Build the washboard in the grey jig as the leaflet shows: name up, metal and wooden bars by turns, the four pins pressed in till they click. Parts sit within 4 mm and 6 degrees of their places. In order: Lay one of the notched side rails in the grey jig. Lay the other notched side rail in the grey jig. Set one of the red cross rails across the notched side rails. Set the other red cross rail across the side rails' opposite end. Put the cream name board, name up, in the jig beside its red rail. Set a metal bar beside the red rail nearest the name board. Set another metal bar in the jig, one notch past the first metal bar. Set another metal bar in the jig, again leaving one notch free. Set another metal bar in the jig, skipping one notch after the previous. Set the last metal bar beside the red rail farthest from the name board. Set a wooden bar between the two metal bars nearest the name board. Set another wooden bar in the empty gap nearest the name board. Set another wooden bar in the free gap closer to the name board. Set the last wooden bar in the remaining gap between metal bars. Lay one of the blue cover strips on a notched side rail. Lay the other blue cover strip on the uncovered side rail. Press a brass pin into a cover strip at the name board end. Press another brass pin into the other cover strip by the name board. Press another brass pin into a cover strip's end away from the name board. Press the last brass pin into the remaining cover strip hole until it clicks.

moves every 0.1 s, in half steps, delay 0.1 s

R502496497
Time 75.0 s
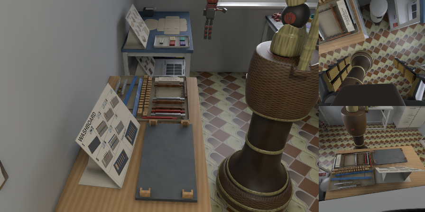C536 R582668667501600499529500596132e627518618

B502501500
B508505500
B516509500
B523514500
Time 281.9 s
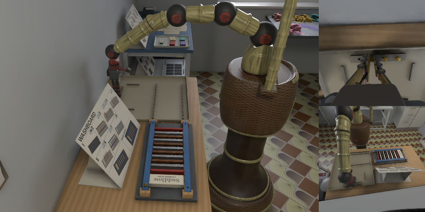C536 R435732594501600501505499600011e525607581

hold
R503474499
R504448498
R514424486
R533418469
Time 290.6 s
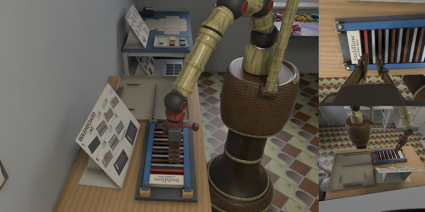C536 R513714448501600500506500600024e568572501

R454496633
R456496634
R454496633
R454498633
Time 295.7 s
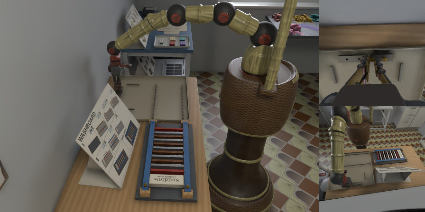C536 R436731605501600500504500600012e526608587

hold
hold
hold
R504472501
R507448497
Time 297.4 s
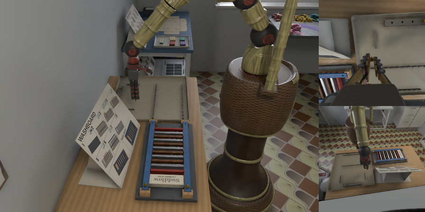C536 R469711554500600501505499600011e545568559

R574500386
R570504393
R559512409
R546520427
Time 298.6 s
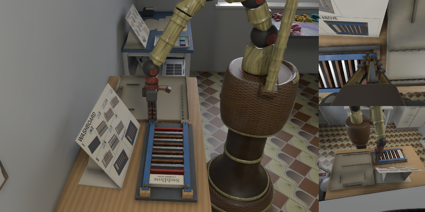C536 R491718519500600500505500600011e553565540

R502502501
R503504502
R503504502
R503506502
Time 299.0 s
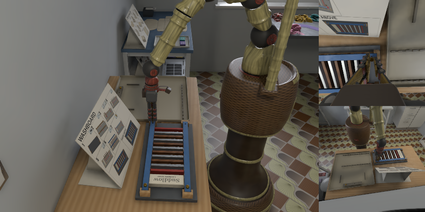C536 R491719519500600500505499600011e553566539

R502504501
R503504499
R504504501
R504506501
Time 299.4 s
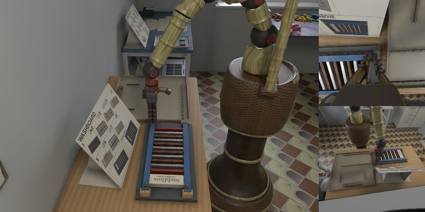C536 R491721519500600500505500600011e552567539

R503508502
R503510502
R503512502
R504512501
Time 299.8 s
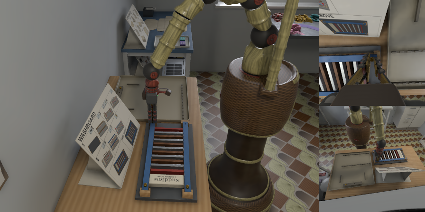C536 R491723519500600500505500600011e551568539

R504514501
R504516501
R504518501
R503518502
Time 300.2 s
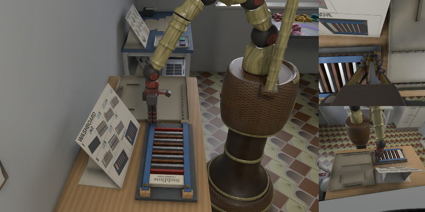C536 R491724519500600501505499600011e550570539

R506518502
R502496501
R503496502
hold
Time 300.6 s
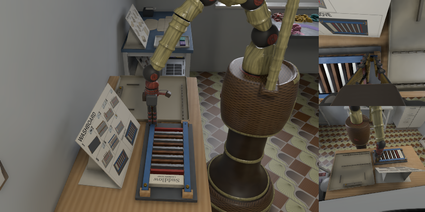C536 R491725519500600500505500600011e550570539

hold
hold
hold
R506496502500500500514
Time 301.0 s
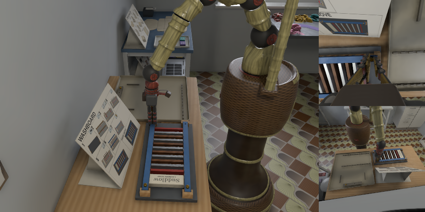C536 R491725519500600500505500600011e550570539

R506496502501502498509
hold
R503496502500500500500
hold
R502496501
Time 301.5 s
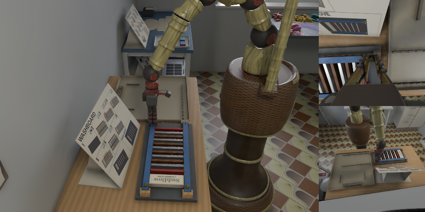C536 R491725519501600501506499600020e550570539

hold
hold
R502492501
R501476503
R497456512500500500504
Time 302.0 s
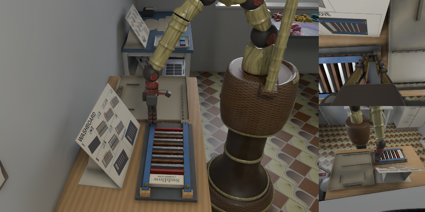C536 R491724519501600501506499600020e551570539

R483450537
R469456564
R454470590
R445482607
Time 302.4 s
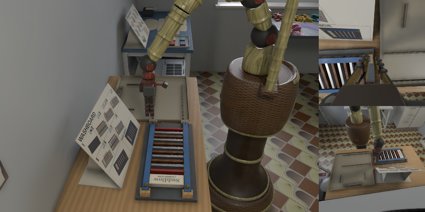C536 R486715528501600500506499600021e552565544

R442492615
R439494616500500500500
R439496616
R441496617
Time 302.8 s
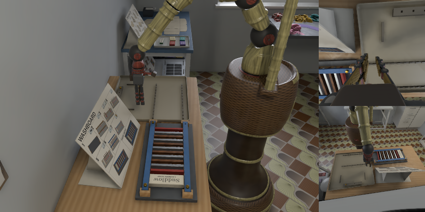C536 R472714552502600499506501600024e546567557

R440496618
R440496618
R440496618
R441496617
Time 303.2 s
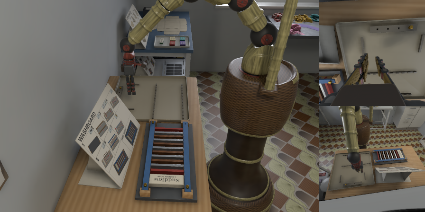C536 R459714577502600499506501600024e539575571

R441498617
R440500614
R444510609
R450522599
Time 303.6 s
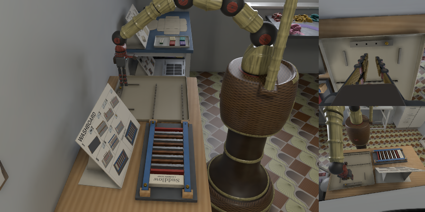C536 R445714602502600499506501600024e533586584

R464540575
R476550547
R491546520
R498532506
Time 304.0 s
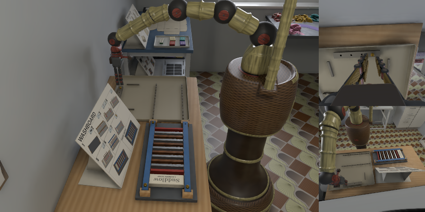C536 R437724616502600499506501600024e528603592

R503514499
R503502499
hold
hold
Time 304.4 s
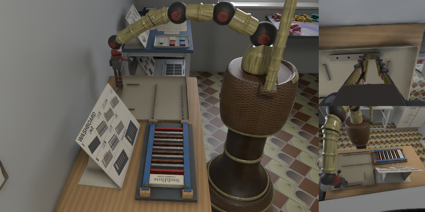C536 R437727617501600500506500600024e527607593

R503504499
R501510498
R501514498
R503514499
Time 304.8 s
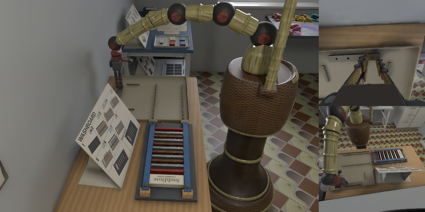C536 R437729616501600500506500600024e527609593

R504510501
R504504501
hold
R504496501500500500476
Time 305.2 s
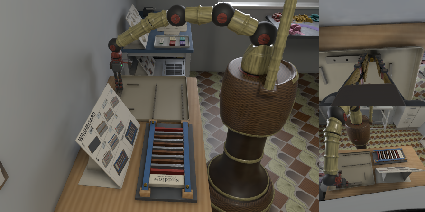C536 R437732616501600500506500600024e526611593

hold
hold
hold
hold
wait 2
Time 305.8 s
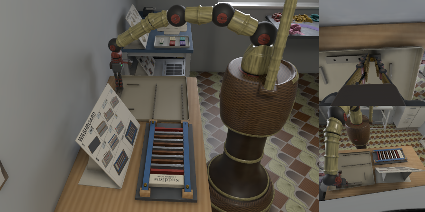C536 R437732616501600500506500600013e526611593

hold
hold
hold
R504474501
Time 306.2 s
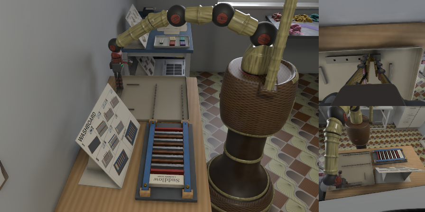C536 R437732616501600500506500600011e526611593

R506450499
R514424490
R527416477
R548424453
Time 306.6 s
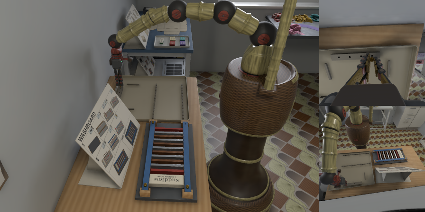C536 R438723615501600500506500600012e528603592

R572444428
R586468411
R591484407
R594496404
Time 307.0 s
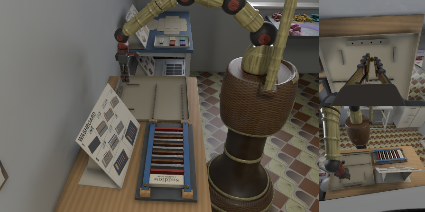C536 R451711602500600501506499600012e537581584

R594498404
R596498403
R596496403
R596496403
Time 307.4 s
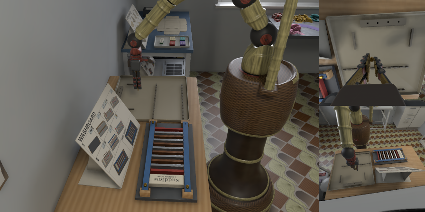C536 R471711581500600501506499600011e546567574

R595498405
R595498405
R595498402
R595498402
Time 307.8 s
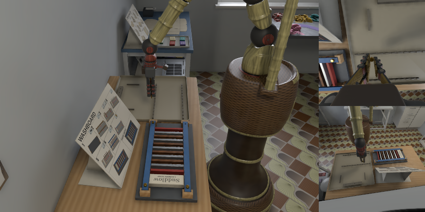C536 R491711561500600501506499600011e556558563

R596498403
R596498403
R595498402
R591500407
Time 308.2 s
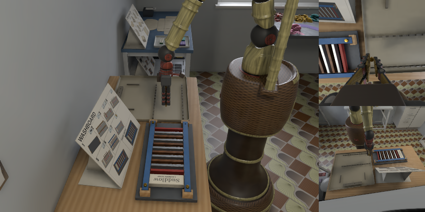C536 R511711540500600501506499600011e566552551

R585504413
R573512426
R558520443
R536526464
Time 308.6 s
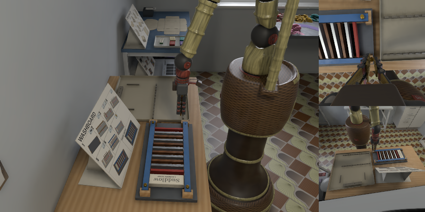C536 R529713522501600502506498600011e574550541

R517528482
R503516495
hold
hold
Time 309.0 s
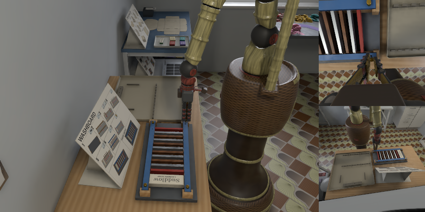C536 R534718517501600501506499600011e573553536

R504496501
hold
R502500501
R500504500
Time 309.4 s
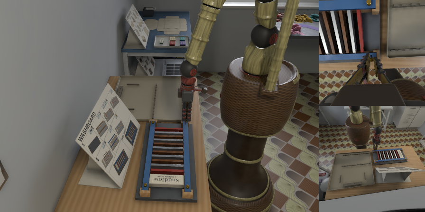C536 R534718517501600500506500600011e573553536

R502506501
R502506501
R502506501
R502504501
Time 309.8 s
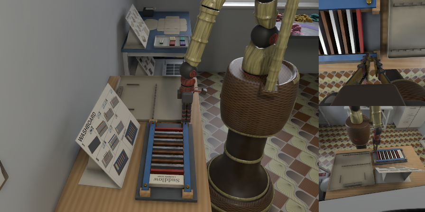C536 R534720516501600500506499600011e572554536

R503504502
R502506504
R502506501500502500500
R502506501
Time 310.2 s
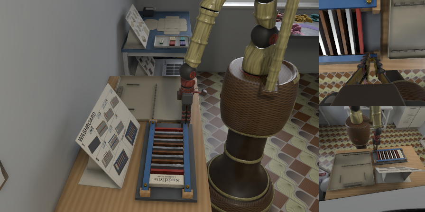C536 R533721516501600500506500600011e571556535

R502506501
R503510502
R503512502
R503512502
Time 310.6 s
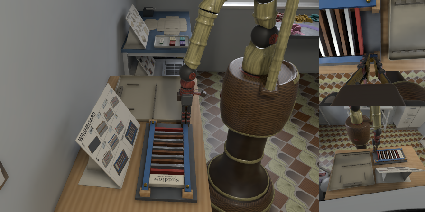C536 R533723516501600500507500600011e570557535

R503516502
R503516502
R502496501
R503496502
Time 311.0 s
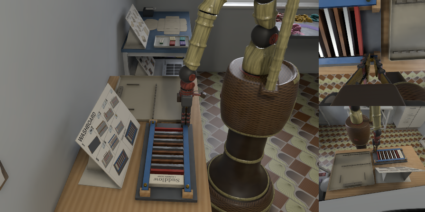C536 R533725516501600500507500600011e569558535

hold
hold
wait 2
R503496502500500500515
R503496502500500500509
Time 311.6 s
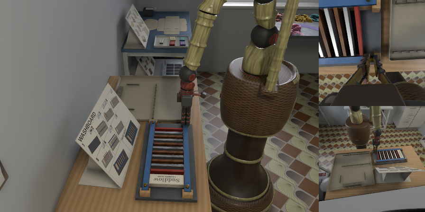C536 R533724516501600500507500600011e569558535

hold
hold
hold
hold
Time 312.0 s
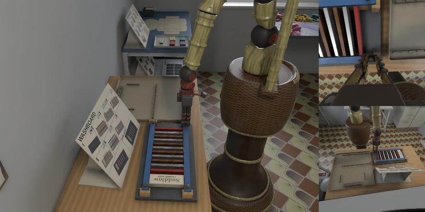C536 R534724517501600500507500600021e569558535

hold
hold
R503494502
R503476502
R504454501500500500540
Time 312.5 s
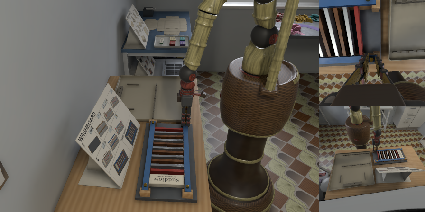C536 R534724517501600500507500600020e569558535

R508428503500500500540
R516412508500500500540
R524396511500500500540
R536388515500500500540
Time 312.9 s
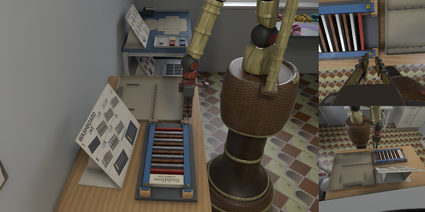C536 R535708517501600500507500600022e578548539

R547396520501500498540
R555414525501500498537
R554438524
R546458521
